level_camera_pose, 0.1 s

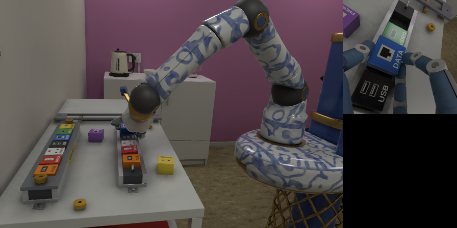R -104 290 822, -20 57 79, 98 7 20, 32, tips 0 -49 148, 9 7 147, -9 7 147. Base. Camera 1214, 2 28 96, 100 -6 0
R474573456480557579598507520032t500500500i500500500m500500500 B500500500

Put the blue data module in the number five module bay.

R475573455480557579598507520017t500510499i497494497m503494497
